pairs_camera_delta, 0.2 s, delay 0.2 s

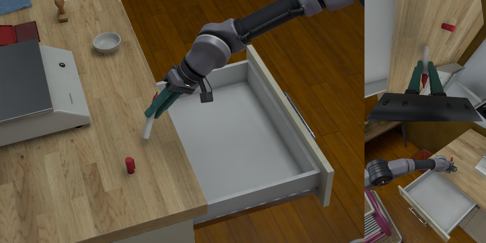R -73 -22 1538, -61 64 47, -67 -9 -74, 17. Camera 2034, -7 -71 -70

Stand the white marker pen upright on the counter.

position x=+8 y=+11 z=-20 rotation rx=+25.4 ry=-21.1 rz=-22.1 grip=-17
